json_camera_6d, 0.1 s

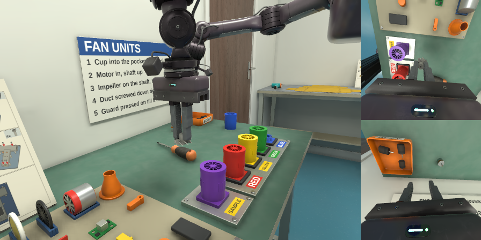R 8 -104 959, -27 88 40, -46 24 -86, 42. L 4 29 461, 5 97 26, -81 -11 57, 14. Base. Camera 281, -4 -97 -25
{"right": {"position": [0.008, -0.104, 0.959], "rotation": [0.848, 0.410, -0.335, -0.457, 0.245, -0.855], "gripper": 0.042}, "left": {"position": [0.004, 0.029, 0.461], "rotation": [-0.579, 0.234, -0.781, -0.814, -0.112, 0.570], "gripper": 0.014}, "base": [0.000, 0.000, 0.000]}

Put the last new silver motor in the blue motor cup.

{"right": {"position": [-0.019, -0.091, 0.917], "rotation": [0.892, 0.383, -0.242, -0.353, 0.253, -0.901], "gripper": 0.042}, "left": {"position": [0.004, 0.029, 0.460], "rotation": [-0.579, 0.234, -0.781, -0.814, -0.112, 0.570], "gripper": 0.007}, "base": [0.000, 0.000, 0.000]}
